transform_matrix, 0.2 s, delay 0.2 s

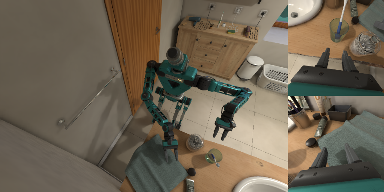R 643 212 51, 70 48 -53, 56 -83 0, 56. L 382 433 110, 65 6 -76, 9 -100 0, 41. Camera 865 175 997, -51 -32 -80, -48 88 -5
right matrix: 0.436 0.564 0.702 0.643 0.299 -0.826 0.478 0.212 0.849 0.002 -0.528 0.051; gripper: 0.056
left matrix: 0.756 0.091 0.648 0.382 0.072 -0.996 0.057 0.433 0.651 0.004 -0.759 0.110; gripper: 0.041

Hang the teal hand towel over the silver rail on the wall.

right matrix: 0.435 0.564 0.702 0.656 0.299 -0.826 0.478 0.221 0.849 0.002 -0.528 0.026
left matrix: 0.756 0.091 0.648 0.382 0.072 -0.996 0.056 0.434 0.651 0.004 -0.759 0.110
